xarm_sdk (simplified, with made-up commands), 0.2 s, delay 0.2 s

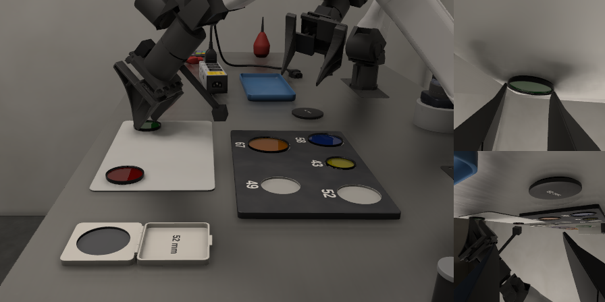R 262 -98 75, 50 70 -51, -86 48 -17, 75. L 565 33 18, 59 -31 -75, 46 89 0, 50. Camera 452 859 287, -4 -93 -37, -100 3 2
right.set_servo_cartesian([262.0, -98.1, 75.2, -161.2, 57.2, -103.2])
right.set_gripper_position(850)
left.set_servo_cartesian([564.9, 33.0, 18.4, -179.7, 41.6, 152.8])
left.set_gripper_position(569)

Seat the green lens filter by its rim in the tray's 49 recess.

right.set_servo_cartesian([261.8, -97.9, 75.1, -161.2, 57.2, -103.2])
left.set_servo_cartesian([543.2, 53.2, 32.7, -179.5, 40.1, 155.6])
left.set_gripper_position(554)
